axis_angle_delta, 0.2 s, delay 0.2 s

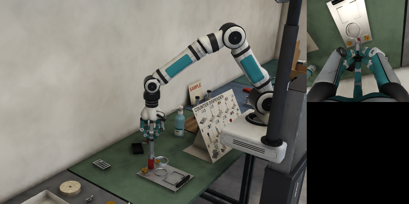R 438 366 191, -5 1 -100, 95 31 -4, 19, tips 0 -17 146, 17 -5 146, 10 14 146, -10 15 147, -17 -5 146. Base. Camera -439 1542 943, 55 -75 -37, -79 -61 3

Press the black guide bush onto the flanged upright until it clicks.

position: 0.0 0.0 -0.3; gripper: 2.2; thumb: 0.0 2.9 -2.1; index: -3.8 1.2 -3.3; middle: -2.4 -3.1 -3.2; ring: 2.5 -3.2 -3.4; little: 3.7 0.8 -3.1
base: 0.0 0.0 0.0
